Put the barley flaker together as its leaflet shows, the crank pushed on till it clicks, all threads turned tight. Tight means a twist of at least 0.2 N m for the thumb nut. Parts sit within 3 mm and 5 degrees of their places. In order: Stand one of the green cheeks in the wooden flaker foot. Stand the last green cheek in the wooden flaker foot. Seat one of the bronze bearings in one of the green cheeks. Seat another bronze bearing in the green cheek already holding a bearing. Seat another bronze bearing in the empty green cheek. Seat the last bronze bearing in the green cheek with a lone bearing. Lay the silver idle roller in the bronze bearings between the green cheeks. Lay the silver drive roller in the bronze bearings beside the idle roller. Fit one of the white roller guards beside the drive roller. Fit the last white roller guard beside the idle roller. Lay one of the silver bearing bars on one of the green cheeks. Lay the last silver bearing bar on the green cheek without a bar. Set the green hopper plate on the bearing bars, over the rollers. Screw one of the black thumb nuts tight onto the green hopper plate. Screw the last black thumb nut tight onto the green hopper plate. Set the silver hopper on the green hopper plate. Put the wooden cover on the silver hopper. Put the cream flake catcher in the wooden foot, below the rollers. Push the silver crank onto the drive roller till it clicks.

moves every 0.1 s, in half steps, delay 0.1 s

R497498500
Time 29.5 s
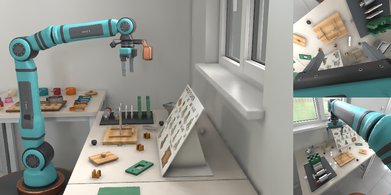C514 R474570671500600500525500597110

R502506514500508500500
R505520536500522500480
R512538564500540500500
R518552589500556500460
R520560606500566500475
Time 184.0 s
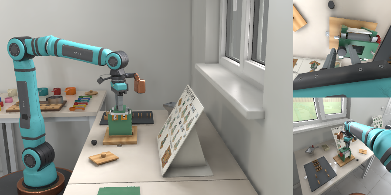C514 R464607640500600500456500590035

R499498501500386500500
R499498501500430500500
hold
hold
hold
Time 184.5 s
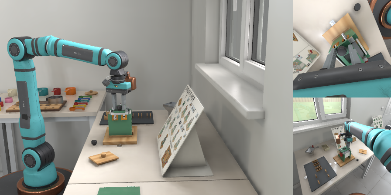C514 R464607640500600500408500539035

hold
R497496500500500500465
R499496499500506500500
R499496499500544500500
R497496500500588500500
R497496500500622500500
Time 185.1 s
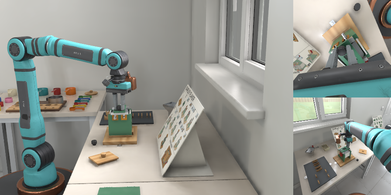C514 R464607640500600500410500544025

R497496500500636500500
R497496500500638500500
R497496500500638500500
R497496500500638500500
R496496501501638499500
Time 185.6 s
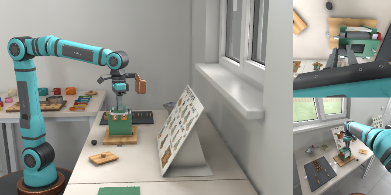C514 R464607640500600500482500598025

R496496501500638500500
R496496501500638500500
R496496501500638500500
R497496503500638500500
R497496503500638500500
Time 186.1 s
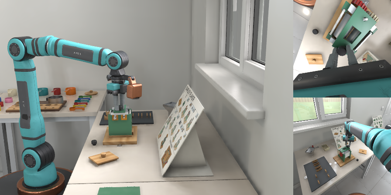C514 R464607640500600500574500568025

R497496503500638500500
R497496503500640500500
R497496503500640500500
R499496501500640500500
R499496501500640500500
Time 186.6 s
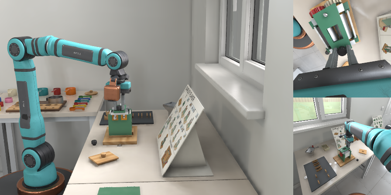C514 R464607640500600500597500474025

R497496500500640500500
R499496501500640500500
R499496501500640500500
R499496501500634500500
R499498501500596500500
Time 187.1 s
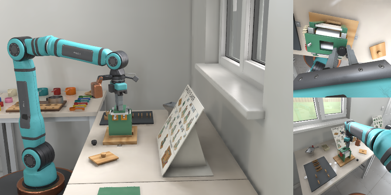C514 R464607640500600500530500405026

hold
hold
hold
hold
R499498501500504500512
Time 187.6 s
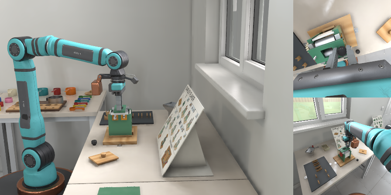C514 R464607640500600500490500401024

hold
hold
hold
hold
hold
R497478500
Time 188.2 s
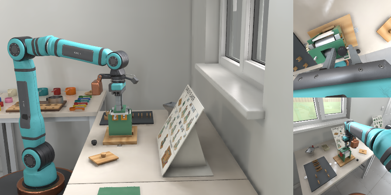C514 R464607640500600500488500401036

R496460501501496499500
R487456498501476499500
R478468496503454500500
R467486490501434501500
R460500485501424501503
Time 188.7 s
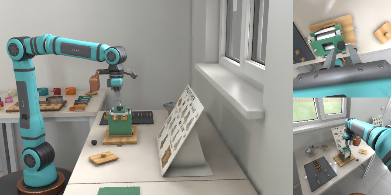C514 R462601640500600501504501400036

R457512482500418500500
R456518481500418500500
R458524481497418500500
R461528481497418500504
R464530481497418500500
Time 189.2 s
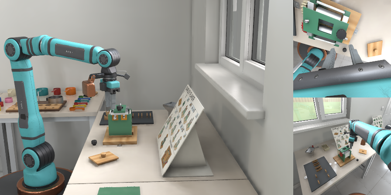C514 R453604636499600501559501419043

R465532483500418500500
R467532484500418500500
R467534484500418500504
R467534484499418499500
R467536484499418499500
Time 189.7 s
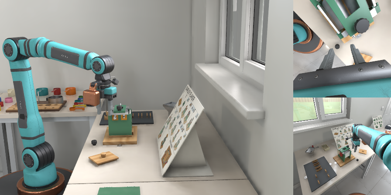C514 R446612632499600500594501467047

R467536484499418499500
R468538486500418500500
R468536486500416500500
R468538486500416500500
R471538486499418499500
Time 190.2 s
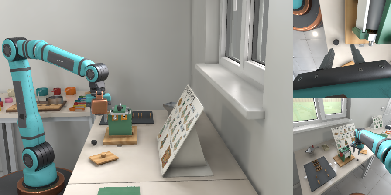C514 R440620629499600500596501527047

R472540487499418499500
R472540487500418500500
R475542487500420500500
R482548492500432500500
R487550495500450500500
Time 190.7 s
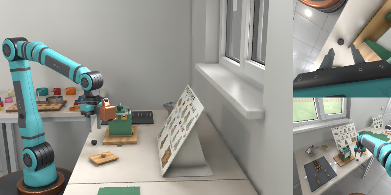C514 R435629626500600500564500577047

R493536498500470500500
hold
hold
R499498501
hold
hold
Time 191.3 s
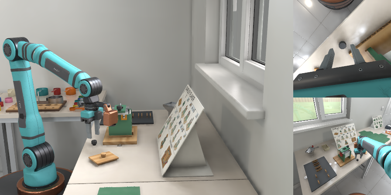C514 R434635625500600500549500587047

R499520501
R500540503
R501554501
R499548501
R499530501
R497514500
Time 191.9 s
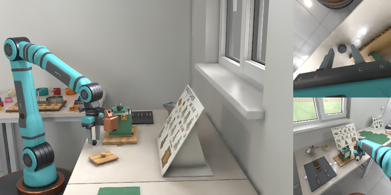C514 R434642625500600500549500587047

hold
hold
R499498501
R499498501500500500460
R499498501500500500460
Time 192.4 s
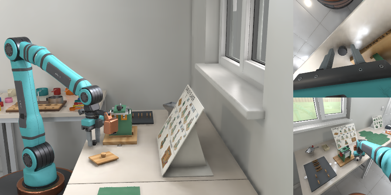C514 R434644625500600500549500587047

R499498501500500500465
hold
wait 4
R501468501500492497500
R504436504502480496500
R512402508502458493500
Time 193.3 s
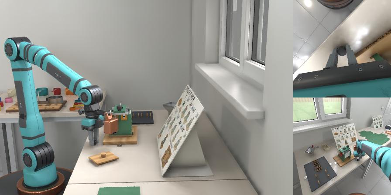C514 R434644625500600500549500587024

R518388514502440490500
R523390520502424490500
R524398524503418492500
R524416530504416496500
R522430534503416497500
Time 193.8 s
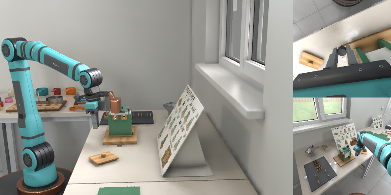C514 R438623628505600502508497600024

R522442539503416500500
R521450541503416500500
R521456541501416501500
R522462542500416500500
R525468542499414501500
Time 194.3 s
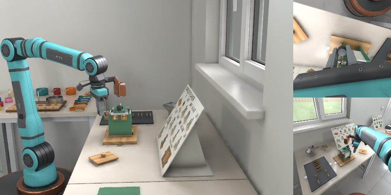C514 R443610636503600507449496586024

R525472542499414501500
R528474542499414501500
R528476542497416500500
R530476543499416499500
R530478543499416499500
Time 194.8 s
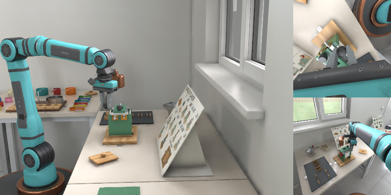C514 R448605644498600505408496539024

R530482543499416499500
R532484541497416497500
R532484541497416497500
R532486541497416497500
R531486540500416497500
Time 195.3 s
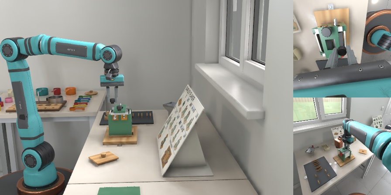C514 R455601653497600502402498478024

R531488540500416497500
R529488535500414497500
R525492531499418496500
R517504522500434497500
R508514515500454497500
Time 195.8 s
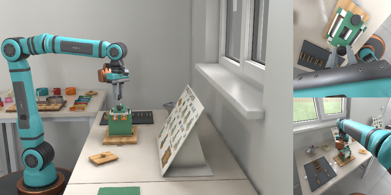C514 R462599661499600500434499425024

R504516507501476499500
hold
R499502501
hold
hold
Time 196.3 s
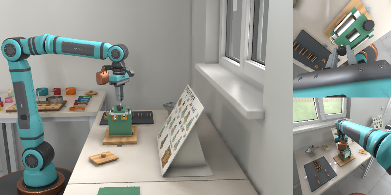C514 R464601663500600500451500413024

hold
R500508500
R500518500
R500528500
R497526500
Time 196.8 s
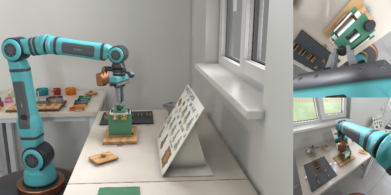C514 R464603663500600500450500413024

R497518500
hold
hold
R499502501500544500500
R499502501500588500500
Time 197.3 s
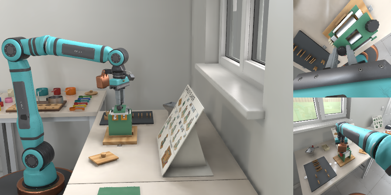C514 R464606663500600500450500413024

R497502500500626500500
R497502500500636500500
R497502500500640500500
R497502500500640500500
R497502500500640500500
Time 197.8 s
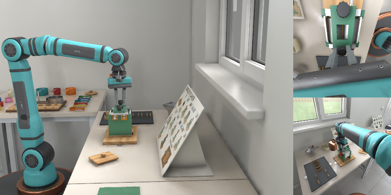C514 R464606663500600500401500484024

R497502500500640500500
R497502500500640500500
R497502500500640500500
R497502500500640500500
R497502500500640500500
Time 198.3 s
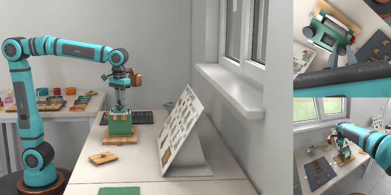C514 R464606663500600500434500575024

R497502500500640500500
R496502501500640500500
R496502501500640500500
R496502501500640500500
R496502501500640500500
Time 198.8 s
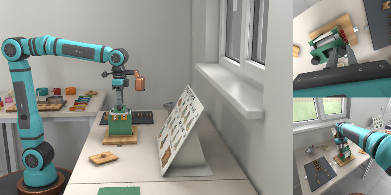C514 R464606663500600500530500596024

R496502501500640500500
R497502503500640500500
R497502503500640500500
R497502503500640500500
R499502501500640500500
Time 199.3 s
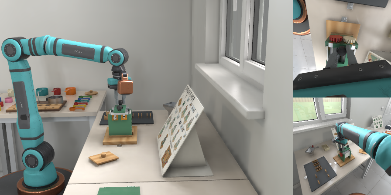C514 R464606663500600500597500525024

R499502501500640500500
R499502501500640500500
R499502501500640500500
R499502501500640500500
R499502501500640500500
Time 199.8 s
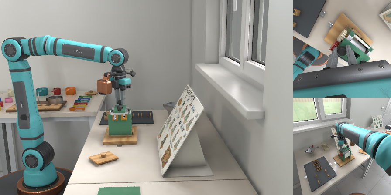C514 R464606663500600500572500431024

R499502501500634500500
R499502501500596500500
R499502501500552500500
hold
hold
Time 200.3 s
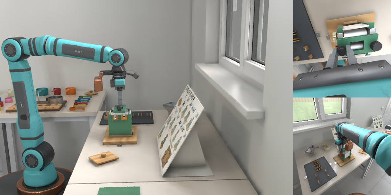C514 R464606663500600500509500400024

hold
R499502501500500500511
hold
hold
hold
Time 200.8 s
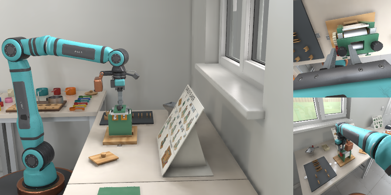C514 R464607663500600500508500400035

R497498500500492500500
R497498500500456500500
R499498501500412500500
R499496501500378500500
R499496501500364500500
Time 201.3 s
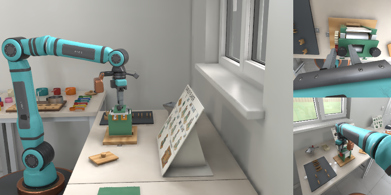C514 R464607663500600500537500407035

R497496500500362500500
R497498500500362500500
R497498500500362500500
R499498501500360500500
R500498500501360499500
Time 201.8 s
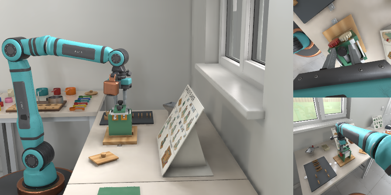C514 R463607663499600500598501482035

R500496500501362499500
R497496500501362499500
R497496500499362499500
R497498500499362499500
R499498501499362499500
